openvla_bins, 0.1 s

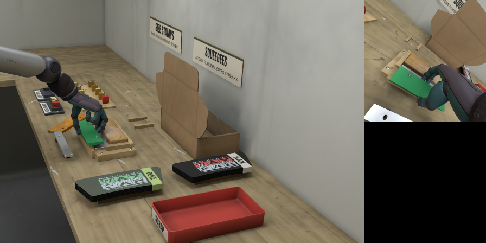R -291 24 1459, -3 92 38, 92 -12 38, 43, tips 15 16 124, 24 73 125, 6 74 125, -10 42 56, -22 42 51. Base. Camera 631, 4 -93 -37

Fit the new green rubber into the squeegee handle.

128 129 128 129 130 124 75 128 128 128 128 128 128 128 128 128 128 128 128 128 128 128 128 128 128
